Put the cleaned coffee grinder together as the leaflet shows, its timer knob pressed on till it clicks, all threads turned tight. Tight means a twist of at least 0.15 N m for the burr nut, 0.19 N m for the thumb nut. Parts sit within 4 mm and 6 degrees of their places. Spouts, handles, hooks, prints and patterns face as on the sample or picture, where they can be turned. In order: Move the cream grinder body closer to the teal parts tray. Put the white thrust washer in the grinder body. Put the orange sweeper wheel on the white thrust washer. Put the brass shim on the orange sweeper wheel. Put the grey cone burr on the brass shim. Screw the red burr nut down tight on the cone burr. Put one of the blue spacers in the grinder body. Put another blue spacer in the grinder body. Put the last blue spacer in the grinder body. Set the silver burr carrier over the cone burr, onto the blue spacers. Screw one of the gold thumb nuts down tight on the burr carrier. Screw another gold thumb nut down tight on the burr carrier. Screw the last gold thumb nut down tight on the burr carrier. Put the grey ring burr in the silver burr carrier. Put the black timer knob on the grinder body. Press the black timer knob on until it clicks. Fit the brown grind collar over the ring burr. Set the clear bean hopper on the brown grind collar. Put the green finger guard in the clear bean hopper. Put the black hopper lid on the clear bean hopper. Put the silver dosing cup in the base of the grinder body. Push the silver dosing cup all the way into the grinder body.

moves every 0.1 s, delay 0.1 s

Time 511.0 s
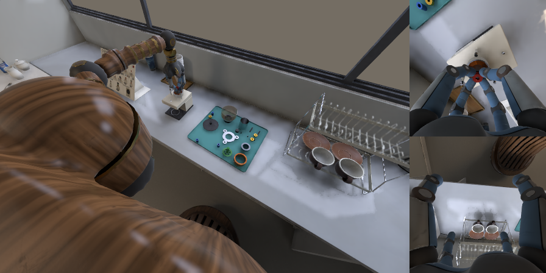C555 R644585229500600500470500595195t500390679i609500679m500609679r391500679e638543129 L452642451501600500450500413019t500518679i519500678m500480678r481500679e393570365

L500499499501547501500e502496502
L500498499500547500500
L499498499500546500500e502497502
L499499499500546500500
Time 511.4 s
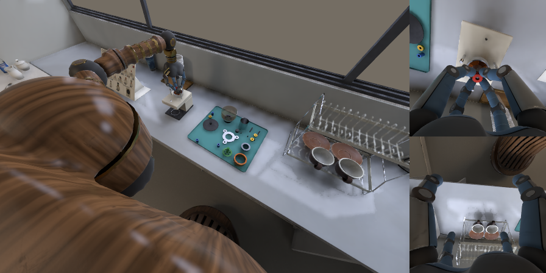C555 R644585229500600500470500595195t500390679i609500679m500609679r391500679e638543129 L452642451500600500405500468019t500518679i519500678m500480678r481500679e393568365

L499498499500547500500e501498500
L500498499500547500500
L500499499500546500500e501497500
L500498498500546500500
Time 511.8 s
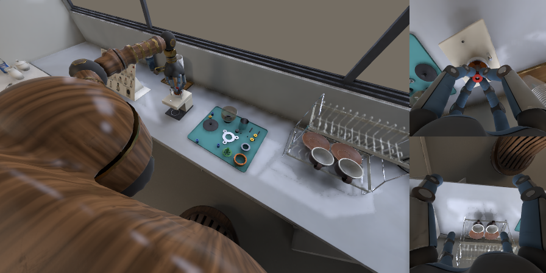C555 R644585229500600500470500595195t500390679i609500679m500609679r391500679e638543129 L452642451500600500408500539019t500518678i519500678m500480678r481499679e393568365

L500498499500546500500
L500499499500547500500e501499500
L500498498501547500500
L500498498500546500500e502497502
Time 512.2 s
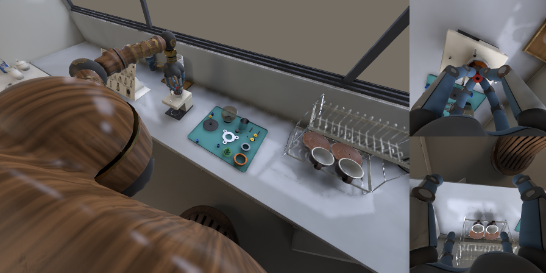C555 R644585229500600500470500595195t500390679i609500679m500609679r391500679e638543129 L452642451500600500456500590019t500518679i519500678m499480678r481500679e393568365

L500499499500546500500t500489494i484501491m500515491r516501491
L499498499500547500500t500495498i493500497m500506497r507500497e501498500
L499498498500547500500t500501500i501500500m500499500r499500500
L500499498500536500500t500501500m500499500
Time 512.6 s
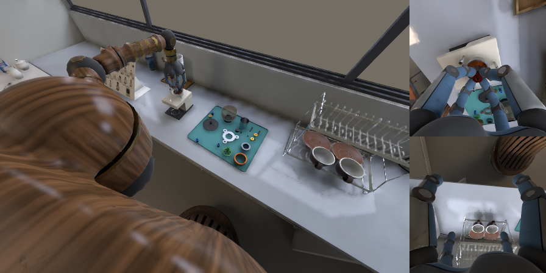C555 R644585229500600500470500595195t500390679i609500679m500609679r391500679e638543129 L452642451500600500526500596020t500519679i520499679m499479678r480500679e393567365

L500499498500516500500t500501499i502500499m500499499r499500499
Lt500502499i502500499m500498499r498500499
L500499499500500500500t500504500i504500500m500496500r495500500
Lt500505500i504500501m501495501
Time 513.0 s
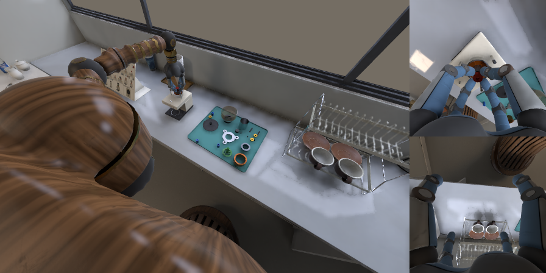C555 R644585229500600500470500595195t500390679i609500679m500609679r391500679e638543129 L452642451500600500548500588025t500522679i522499678m499478677r478500679e393567365

Lm501497501
L499499499500489500500e502498502
L499499499500470500500
L499498498500457500500e502500502
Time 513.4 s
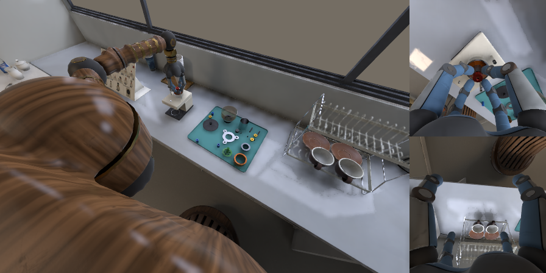C555 R644584229500600500470500595195t500390679i609500679m500609679r391500679e638542129 L452641451500600500536500593033t500526679i525499679m500474678r474500679e393566365

L500498498500454500500
L500500498500454500500e502501501
L500500499500454500500i501501500
L500499499501453500500
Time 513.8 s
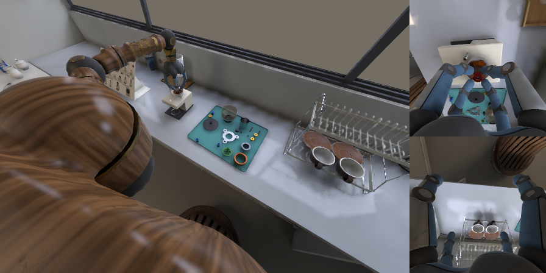C555 R644585229500600500470500595195t500390679i609500679m500609679r391500679e638543129 L452642451500600500467500594033t500526679i525499679m500474678r474500679e393567365

L500500499501453500500e502502502
L500498499500454500500
L500498499500454500500e503501502
L500499499500454500500
